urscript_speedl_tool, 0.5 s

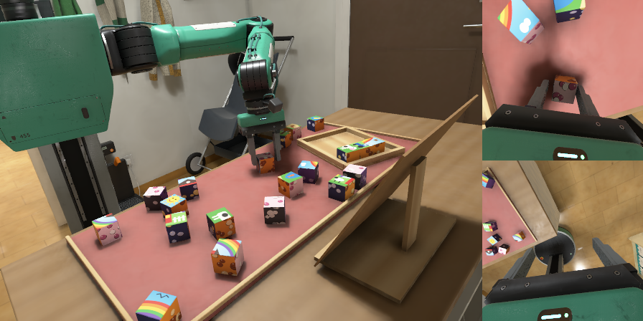R -500 55 372, 0 100 0, -89 0 -46, 110. L 27 343 771, 3 99 -13, -98 1 -21, 52. Base. Camera 385, -4 41 91, 99 11 0

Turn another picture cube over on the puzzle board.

speedl(in_tool([0.000, 0.000, 0.000, 0.00, 0.00, 0.00]), a=5) # right
rq_move(0) # right
speedl(in_tool([0.003, 0.000, -0.004, 0.00, -0.21, 0.00]), a=5) # left
rq_move(134) # left
set_base([0.000, 0.000, 0.000])
